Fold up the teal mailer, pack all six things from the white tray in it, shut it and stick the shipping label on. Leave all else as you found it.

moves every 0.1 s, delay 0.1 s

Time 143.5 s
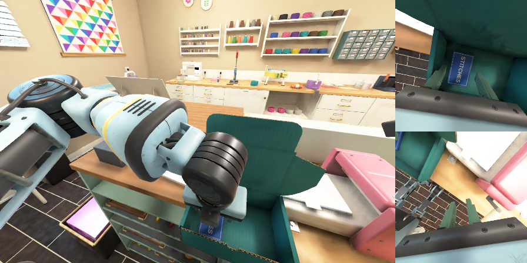C529 R574556269500600500585500553024e627523219 L508582295508597525595500468068e432519312 E518530

L482453504497500501500e475479490
L467464509494500502500e462490492
L453481513492500502500
L445495515491500503500
L443501516491500503500
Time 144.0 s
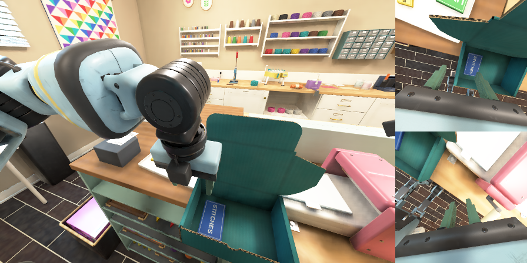C529 R574555269500600500585500553024e627523219 L492563300506599516595500468068e416513307 E518530

L445501520491500503500
L450501529493500503500e457517486
L460502539495500502500e469513488
L475503550499500501500e486509495
L491504557503500500500
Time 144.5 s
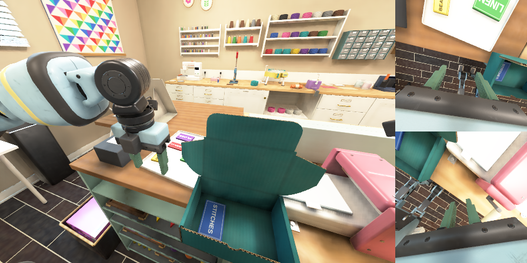C529 R574555269500600500585500553024e627523219 L467563316502600503595499468068e391522301 E518530

L505505559505500499500
L517507558505500499500
L527509555505500499500
L535510551504499499500e543499518
L541511546504499500500e549500517
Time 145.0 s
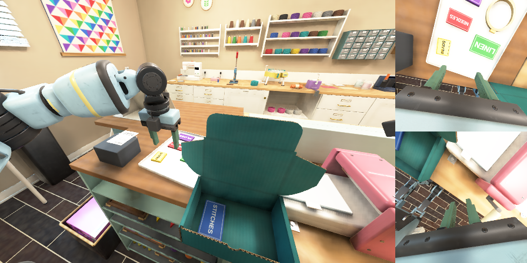C529 R574555269500600500585500553024e627523219 L473567345504599510595499468068e400526307 E518530

L544512543504500500500e553502515
L545513542503500499500e556505512
L544512541503500499500e559506508
L540511537503500499500
L536509532503500499500
